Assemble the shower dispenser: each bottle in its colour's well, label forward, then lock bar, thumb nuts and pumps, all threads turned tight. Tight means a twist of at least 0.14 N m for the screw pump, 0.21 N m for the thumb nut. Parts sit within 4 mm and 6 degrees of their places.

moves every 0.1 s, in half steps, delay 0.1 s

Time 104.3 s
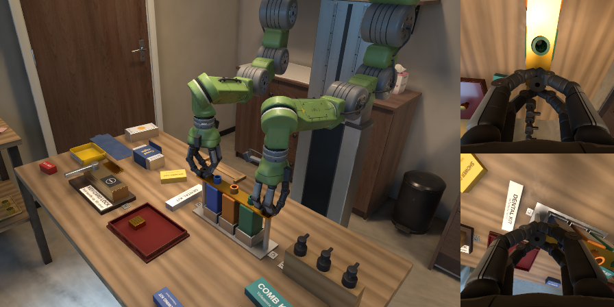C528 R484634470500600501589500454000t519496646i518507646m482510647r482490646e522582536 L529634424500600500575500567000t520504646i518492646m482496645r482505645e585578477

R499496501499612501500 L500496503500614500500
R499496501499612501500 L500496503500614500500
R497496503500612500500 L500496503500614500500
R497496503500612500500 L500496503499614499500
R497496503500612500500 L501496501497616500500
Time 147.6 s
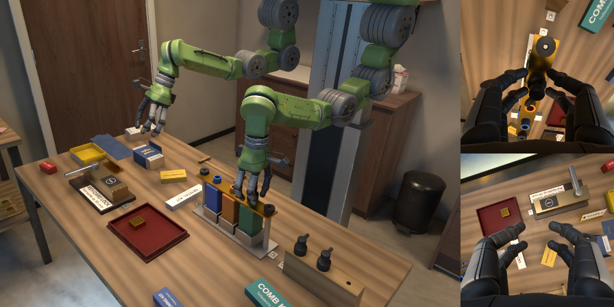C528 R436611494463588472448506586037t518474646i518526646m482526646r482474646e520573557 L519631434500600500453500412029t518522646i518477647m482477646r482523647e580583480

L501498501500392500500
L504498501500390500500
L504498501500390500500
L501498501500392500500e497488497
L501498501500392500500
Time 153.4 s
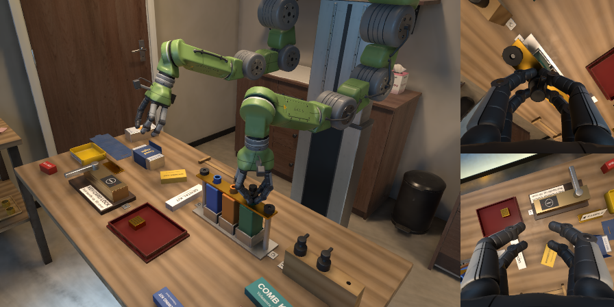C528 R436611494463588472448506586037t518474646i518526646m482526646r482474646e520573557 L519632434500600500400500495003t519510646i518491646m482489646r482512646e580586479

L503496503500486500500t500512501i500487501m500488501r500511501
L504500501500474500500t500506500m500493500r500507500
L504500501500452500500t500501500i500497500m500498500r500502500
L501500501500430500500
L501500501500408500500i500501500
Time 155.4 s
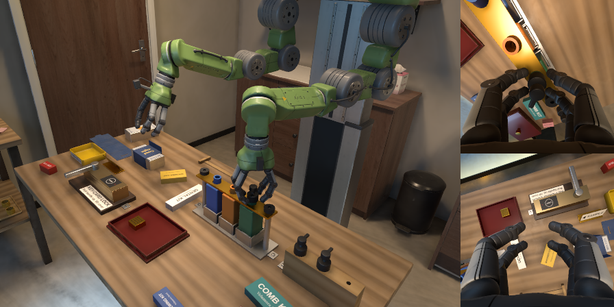C528 R436611494463588472448506586037t518474646i518526646m482526646r482474646e520573557 L519631434500600500596500530028t518522647i518478647m482478647r482522646e581569480

L503498500500384500500
L501498501500384500500
L501498501499382501500
L503500503499384501500
L503500503500384500500
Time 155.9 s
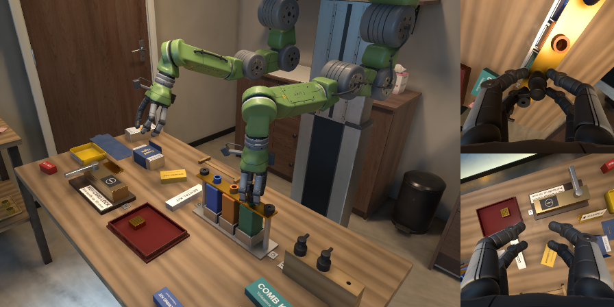C528 R436611494463588472448506586037t518474646i518526646m482526646r482474646e520573557 L519631434500600500517500598028t518522647i518478647m482478647r482522646e581563480

L503498500500384500500
L503498500500384500500
L501498501500388500500
L501498501500404500500
L501498501500428500500
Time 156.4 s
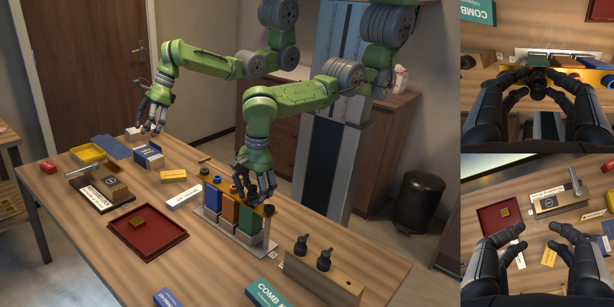C528 R436611494463588472448506586037t518474646i518526646m482526646r482474646e520573557 L519631434500600500422500562028t518522647i518478647m482478647r482522646e581562480

L503500503500460500500
L503500503500486500500
hold
L503498500
hold
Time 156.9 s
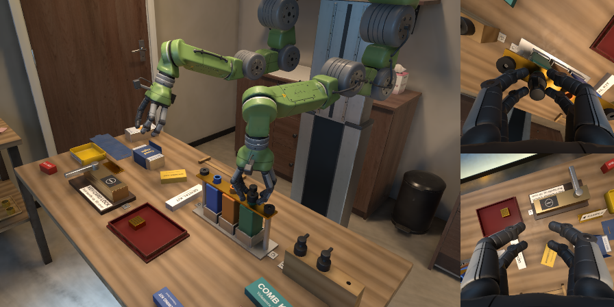C528 R436611494463588472448506586037t518474646i518526646m482526646r482474646e520573557 L519631434500600500405500532028t518522647i518478647m482478647r482522646e581562480

hold
hold
L503500500
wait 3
Lt500495500i500505500m500505500r500496500
hold
L503500503500502500500t500495500i500505500m500505500r500496500
Lt500495500i500505500m500505500r500496500
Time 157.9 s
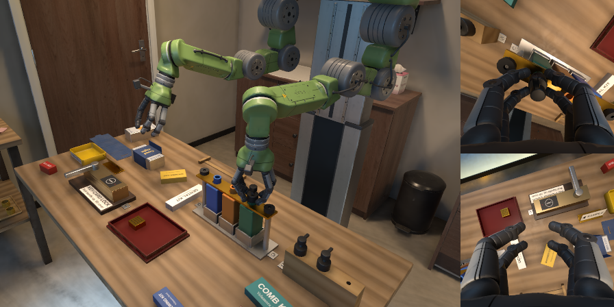C528 R436611494463588472448506586037t518474646i518526646m482526646r482474646e520573557 L519632434500600500405500532019t518517647i518482647m482482647r482519646e581562480

L501500501500502500500t500495500i500505500m500505500r500496500
L501498501500502500500t500495500i500505500m500505500r500496500
L501498501500506500500t500495500i500505500m500505500r500496500
L503498500500510500500t500499500i500506500m500501500r500495500
L503500500500526500500i500506499r500498500
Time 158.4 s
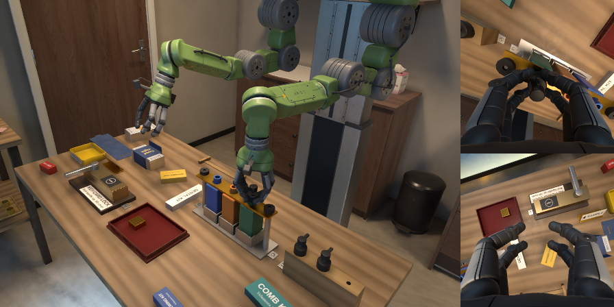C528 R436611494463588472448506586037t518474646i518526646m482526646r482474646e520573557 L519632434500600500407500536008t518512647i518488647m482487647r482514647e581562480

L501500501499548501500t500501499i500507499r500501500
L501500501499576501500t500498499i500503499m500503499r500498499
L503500503500598500500t500492497i500510496m500510496r500489496
L501500501500608500500t500487495i500517492m500517493r500482493
L501498501500612500500t500485494i500521489m500520491r500479491
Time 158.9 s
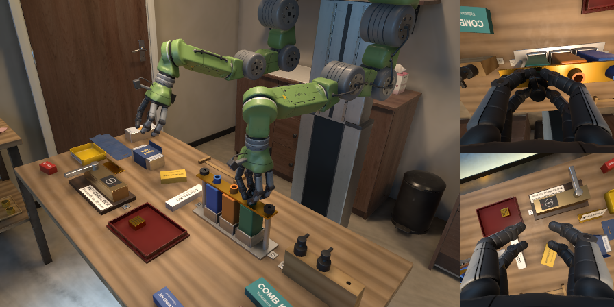C528 R436611494463588472448506586037t518474646i518526646m482526646r482474646e520573557 L519632434500600500447500585004t519511646i518491647m482489646r482513646e581564481

L501498501500612500500
L503498500500612500500
L503498500500612500500
L503498503500610500500
L503498503500610500500
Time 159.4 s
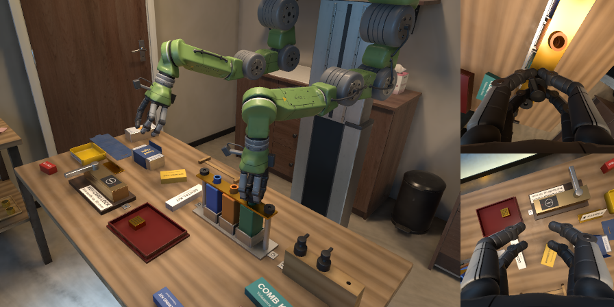C528 R436611494463588472448506586037t518474646i518526646m482526646r482474646e520573557 L519632434500600500546500589000t519508646i518492646m482491646r482511646e581568481

L503498500500612500500
L503498500500612500500
L503498500500610500500
L503498500500610500500
L503498500500612500500
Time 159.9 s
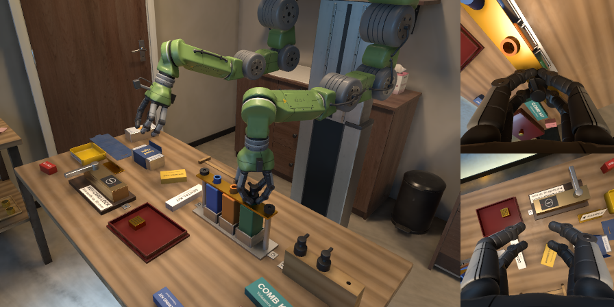C528 R436611494463588472448506586037t518474646i518526646m482526646r482474646e520573557 L519632434500600500600500505000t520508646i518492646m482491646r482511646e581573481

L503498500500612500500
L503496500500612500500
L503498500500612500500
L503498500500610500500
L503496500500610500500
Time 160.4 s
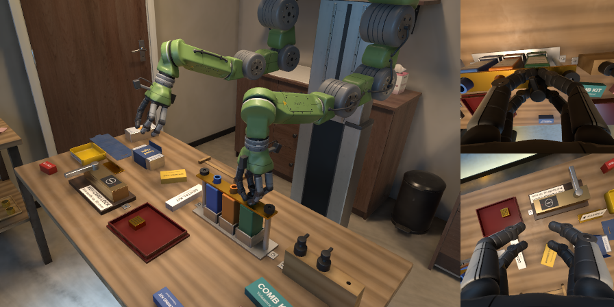C528 R436611494463588472448506586037t518474646i518526646m482526646r482474646e520573557 L519632434500600500554500416000t520508646i518492646m482491646r482511646e581577480

L503496500500612500500
L503496500500612500500
L503496500499610501500
L503496500499610501500
L501496501500612500500
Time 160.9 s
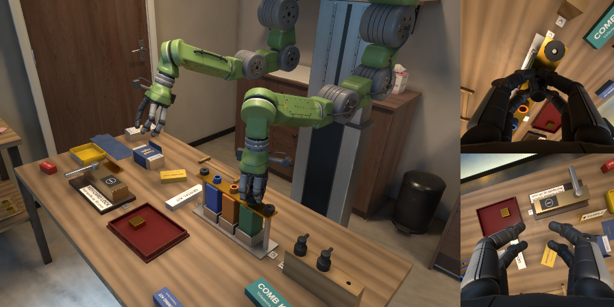C528 R436611494463588472448506586037t518474646i518526646m482526646r482474646e520573557 L519632434500600500446500416000t520508646i518492646m482491646r482511646e581582480

L501496501500612500500
L501496501500608500500
L501496501499592501500
L501496501499572501500
L501496501500540500500
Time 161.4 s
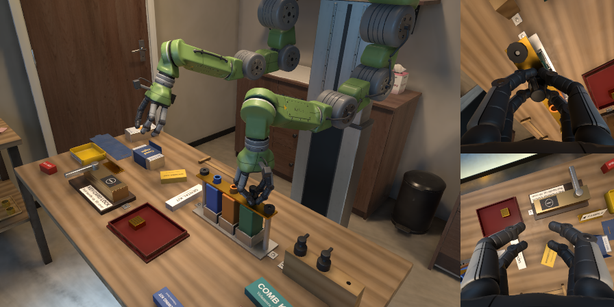C528 R436611494463588472448506586037t518474646i518526646m482526646r482474646e520573557 L519632434500600500401500484000t520508646i518492646m482491646r482511646e580585480

L501496501500514500500
hold
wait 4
L500494503
hold
hold
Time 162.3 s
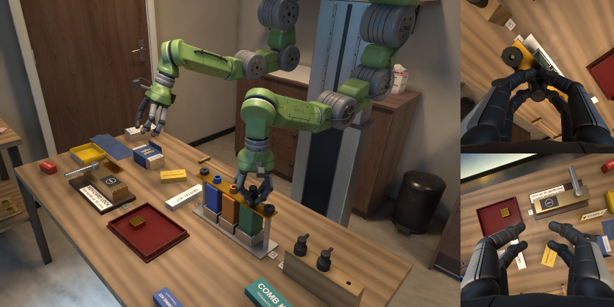C528 R436611494463588472448506586037t518474646i518526646m482526646r482474646e520573557 L519632434500600500400500495000t520508646i518492646m482491646r482511646e580586480

Lt499490494i500519490m500517491
L501494501500496500500t499495497i500511494m500510495r500489495
L501494501500492500500t499506500i500497498m500497499r500501499
L500494503500484500500t499513501i500487500m500488501r500510501
L501494501500464500500t499513501i500486501m500488501r500511501
L503496503500440500500t499510501i500487501m500488501r500511501
L504500501500416500500t500503500i500495500m500495500r500505500
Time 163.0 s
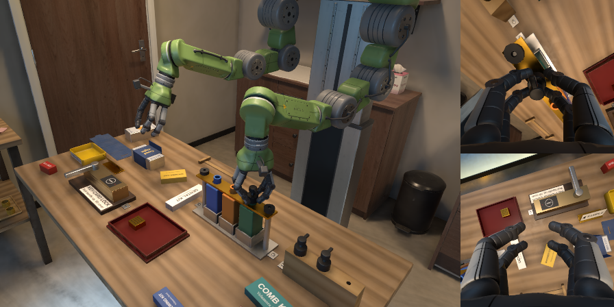C528 R436611494463588472448506586037t518474646i518526646m482526646r482474646e520573557 L519632434500600500402500480021t519519646i518482646m482482646r482518647e580585479

L504502501500398500500i500499500m500499500r500501500
L504502501500390500500i500501500
L501500501500388500500i500501500
L501498501500388500500
L503498503500388500500
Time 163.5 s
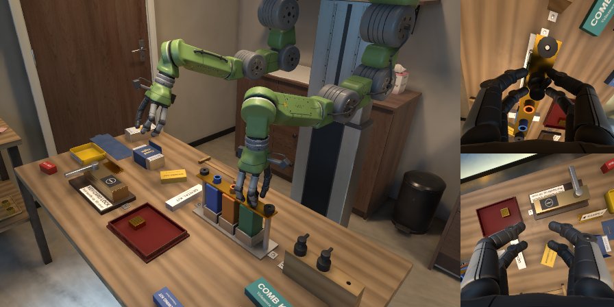C528 R436611494463588472448506586037t518474646i518526646m482526646r482474646e520573557 L519632434500600500457500410029t519522646i518477647m482477647r482523647e581581480

L503498503500390500500
L503498500500390500500
L501498501500388500500
L501500501500388500500
L501500501500388500500
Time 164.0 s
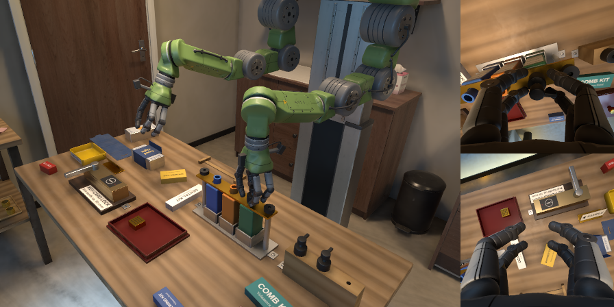C528 R436611494463588472448506586037t518474646i518526646m482526646r482474646e520573557 L519632434500600500557500418029t519522646i518478647m482478647r482523647e581575481

L503498500500388500500e497488497
L503498500500388500500
L501498501500388500500
L501498501500388500500
L501498501499392501500
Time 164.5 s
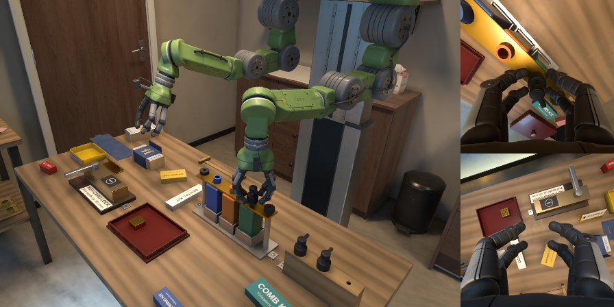C528 R436611494463588472448506586037t518474646i518526646m482526646r482474646e520573557 L519632434501600500600499508029t519522646i518478647m482478647r482523647e581571480

L503498500499408501500
L504498501500428500500
L501498501501460501500
L501498501
L501498501500498500500
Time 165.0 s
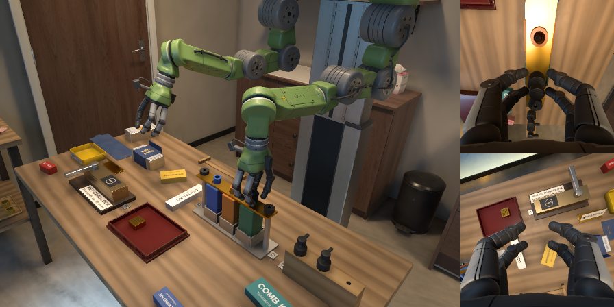C528 R436611494463588472448506586037t518474646i518526646m482526646r482474646e520573557 L519632434500600500568500574029t519522646i518478647m482478647r482523647e581567480

hold
hold
L504500501
hold
Lt500495500i500505500m500505500r500494500
hold
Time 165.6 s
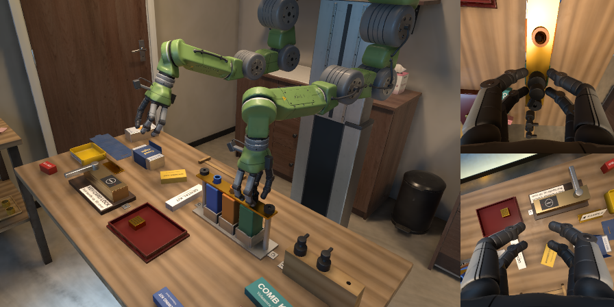C528 R436611494463588472448506586037t518474646i518526646m482526646r482474646e520573557 L519632434500600500567500574029t519522646i518478647m482478647r482522647e581567480

L501498501500502500500t500495500i500505500m500505500r500494500
Lt500495500i500505500m500505500r500494500
L501500501500502500500t500495500i500505500m500505500r500494500
L501500501500502500500t500495500i500505500m500505500r500494500
L501498501500504500500t500495500i500505500m500505500r500494500
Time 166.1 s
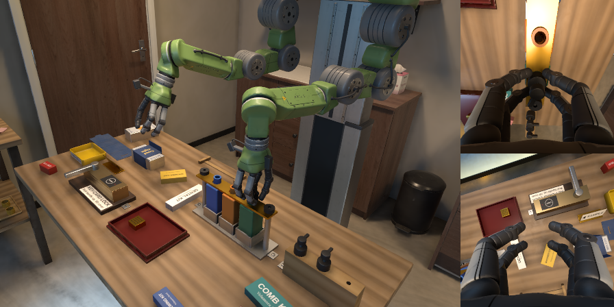C528 R436611494463588472448506586037t518474646i518526646m482526646r482474646e520573557 L519632434500600500568500573014t519514646i518485647m482485647r482514647e581567480

L501498501500506500500t500498500i500500499m500506500r500499499
L503500500500518500500t500496498i500508497m500507497r500491496
L504500501500536500500t500491495i500516493m500514493r500484492
L503500503500562500500t500487493i500521490m500518490r500479489
L501498501500590503500i500518492r500481491
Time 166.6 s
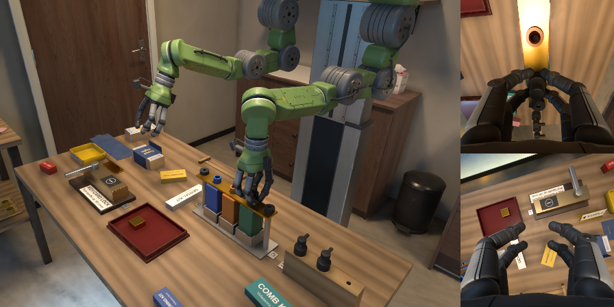C528 R436611494463588472448506586037t518474646i518526646m482526646r482474646e520573557 L519632434501600500578499562006t519510646i518488646m482490646r482510646e581568480

L501496501500606503500t499489495i500518492
L501496501500612500500m500515493
L501496501500614500500
L501496501500614500500
L501496501500614500500
